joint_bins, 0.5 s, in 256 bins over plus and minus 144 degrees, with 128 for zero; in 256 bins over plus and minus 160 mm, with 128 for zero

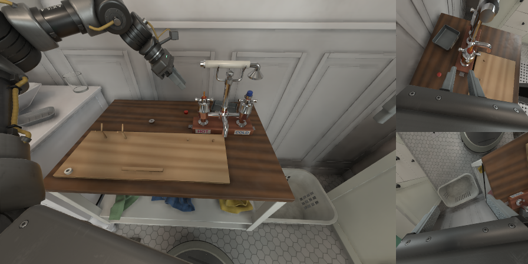R joints -27 146 44 97 -83 48 135, 472 -360 272, 0 0 -100, 0 100 0, 110. L joints 123 43 -107 90 -56 34 -101, 610 224 218, 24 -55 -80, -95 -31 -6, 28. Torso joints 580. Base. Head 16 44. Camera 129 23 460, 69 20 -70, 27 -96 0

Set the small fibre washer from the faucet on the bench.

128 128 128 128 128 128 128 255 118 131 135 135 144 117 139 65 127 128 128 128 128 128
